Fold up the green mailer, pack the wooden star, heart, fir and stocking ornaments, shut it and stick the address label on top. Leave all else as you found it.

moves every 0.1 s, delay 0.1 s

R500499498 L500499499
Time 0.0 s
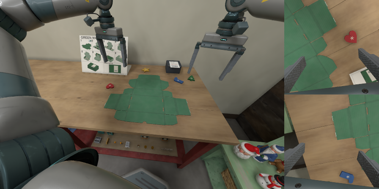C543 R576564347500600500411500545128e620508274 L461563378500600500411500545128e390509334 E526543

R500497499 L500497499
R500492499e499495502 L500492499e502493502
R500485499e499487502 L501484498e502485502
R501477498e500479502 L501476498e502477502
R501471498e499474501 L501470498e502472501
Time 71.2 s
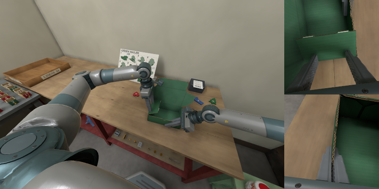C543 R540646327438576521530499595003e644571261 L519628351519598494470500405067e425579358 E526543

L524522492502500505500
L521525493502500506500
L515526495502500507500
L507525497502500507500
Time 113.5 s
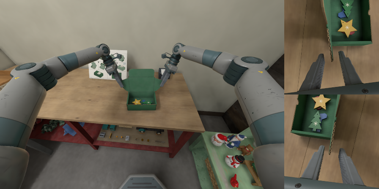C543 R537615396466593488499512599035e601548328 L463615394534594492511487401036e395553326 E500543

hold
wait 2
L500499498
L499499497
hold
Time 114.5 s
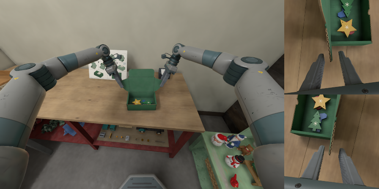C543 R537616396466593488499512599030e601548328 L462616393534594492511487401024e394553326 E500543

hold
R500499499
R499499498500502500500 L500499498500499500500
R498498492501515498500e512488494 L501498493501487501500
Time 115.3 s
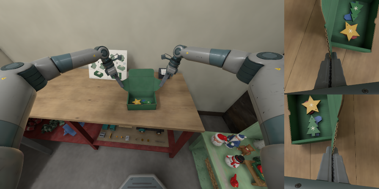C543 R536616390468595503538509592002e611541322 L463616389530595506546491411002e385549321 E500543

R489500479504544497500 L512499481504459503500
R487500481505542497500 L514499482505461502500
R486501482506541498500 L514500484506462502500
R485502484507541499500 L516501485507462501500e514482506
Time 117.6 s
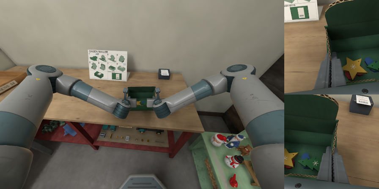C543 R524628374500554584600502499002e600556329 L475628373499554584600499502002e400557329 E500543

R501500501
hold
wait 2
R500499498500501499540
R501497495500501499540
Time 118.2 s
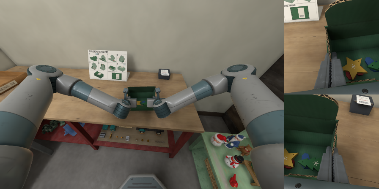C543 R524628374500554584600502499002e600556329 L475628373498554584600500502002e401557329 E500543

R501489483500500500540 L500499499
R504481472499500500540
R519476465495500500532e522481491 L500499499500500500500e500501500
R538477466489500500500e542469479
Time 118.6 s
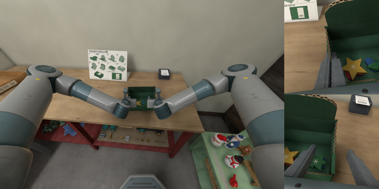C543 R524626370500555584600501499082e600556328 L476628373499554584600499502002e400557329 E500543

R557484476479500499500e567457462
R563489486471499497500e574450452
R546483496469490489500e550440459
R521471503470478481500
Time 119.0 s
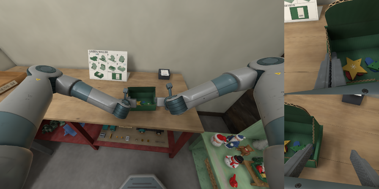C543 R542620362502573569600498500092e622539315 L475628373499554584600499502002e400557329 E500543

R502461508473469475500
R494458510474465473500
R490459512476462476500
R487461513477461482500
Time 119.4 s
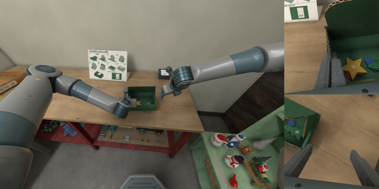C543 R545611364504588548593479530092e619522313 L475628373499554584600499502002e400557329 E500543

R481464515479460494500
R474468518480459506500e499512506
R469471520480459516500e505540513
R467472521480458521500e498555521
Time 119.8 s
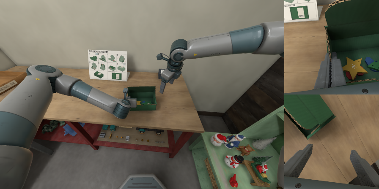C543 R539599369499597525567482572092e614516314 L475628373499554584600499502002e400557329 E500543

R465476519480461522500
R459487515484467518500
R452499512488475513500
R447508509491480508500
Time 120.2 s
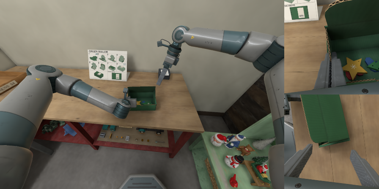C543 R526591377470595494527514595092e606532323 L475628373499554584600500502002e400556329 E500543

R446512508492483506500
R446513508493484505500
R453512507494486505500
R469508504
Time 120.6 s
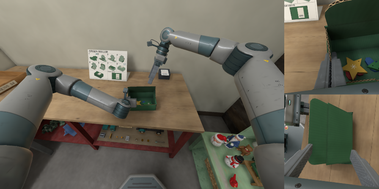C543 R509594380466592478506525597092e586539332 L475628373499554584600499502002e400556329 E500543

R485504501
hold
R500499499500500500500
R500499499
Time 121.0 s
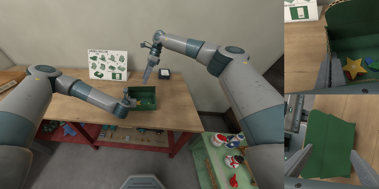C543 R503596381466590474500527596092e582541333 L475628373499554584600499502002e400556329 E500543

hold
R500500498
R501504493500499500500
R501510486
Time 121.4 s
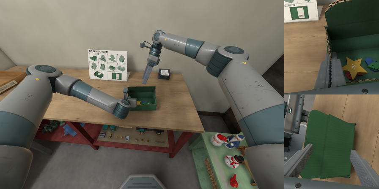C543 R503596381466590474500528596092e582541333 L476628373499554584600499502002e400556329 E500543

R501516482
R501519481499499500500
R501522484498499500500
R501525487497499500500
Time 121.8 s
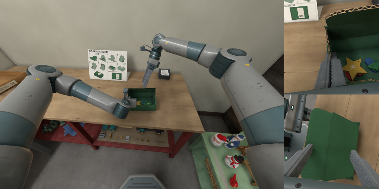C543 R503600377466590473499528596092e585543333 L475628373499554584600499502002e400557329 E500543

R501527492496500500500
R501529496495500500500
R501529501495500499500
R501529505495500499500
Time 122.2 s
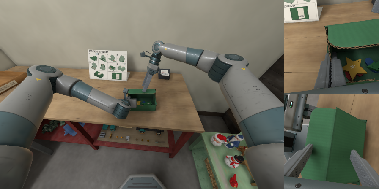C543 R503609374466588468499534594092e585550334 L475628373499554584600499502002e400557329 E500543

R501522506
R501513504499500500500
hold
hold
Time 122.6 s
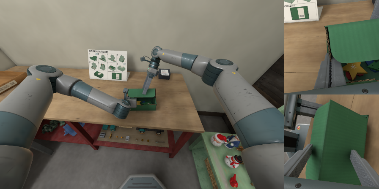C543 R503615375466587463499539592092e582553334 L476628373499554584600499502002e401557329 E500543

hold
L501499499499500499510
hold
L500499498
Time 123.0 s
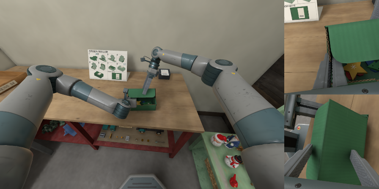C543 R503615375466587464499538592092e582553334 L476628373499554584600499502012e400557329 E500543

L501492488500500500500
L501483475500499500500
Re497503501 L501477466e505491502
Re497497500 L498475463e503489502
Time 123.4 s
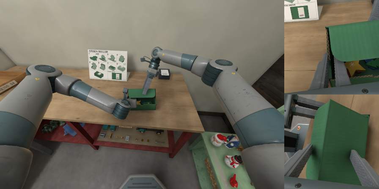C543 R504615375466587464499538592092e582553334 L476625369499555584600499502012e401555329 E500543

L486481472497500500500
L473490484493500499500
L473504506489501489500
Re497500501 L483515525487503475500e423516456
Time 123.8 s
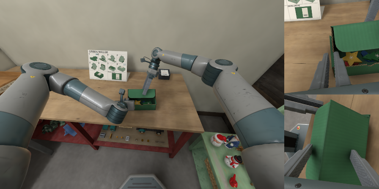C543 R503616375466587464499538593092e581553334 L472621361499557582600499502012e397553327 E500543

L493521539486504465500e419541445
L499523534490504469500e440546454
L502523522
L504524509
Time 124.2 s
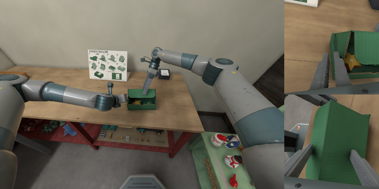C543 R504616375466587464499538593092e582552334 L469627371522566572594467502012e372563311 E500543

L505523502500501497500
L503517500
hold
hold
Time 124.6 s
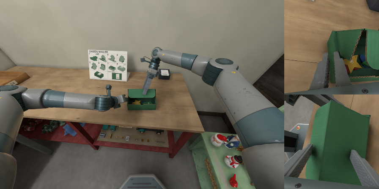C543 R504616375466587464499538593092e582552335 L469633373526564572592462501013e371569310 E500543

R500501500
hold
hold
R500507504504500500500
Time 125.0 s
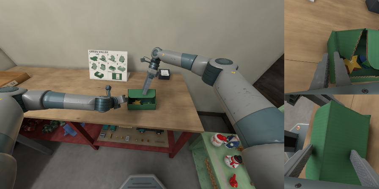C543 R504616376466587464499538593092e582552335 L469633373526564572592461501013e371569310 E500543

R500513506509501500500
R501519506515501500500
R501521503519501500500
R501520499521500500500
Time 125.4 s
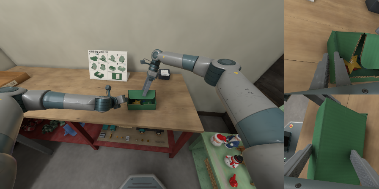C543 R504620377466590473499528596092e584553334 L469633373526564572592461501013e371569310 E500543

R501518496522500501500
R501515495521500501500
R501514496520500501500
R501513496517500500500
